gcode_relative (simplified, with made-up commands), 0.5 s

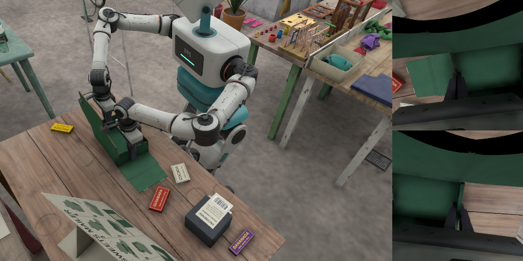R 497 -95 828, 0 0 -100, 6 -100 0, 9. L 486 116 827, 0 0 -100, 6 -100 0, 2. Base. Camera 735 824 1722, -44 -55 -71, -81 58 6

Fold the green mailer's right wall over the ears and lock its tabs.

T1 G91 G1 X0.4 Y-0.3 Z-5.7 A-0.2 B0.0 C0.1 S6.0
T2 G91 G1 X0.0 Y0.0 Z0.0 A0.0 B0.0 C0.0 S0.0
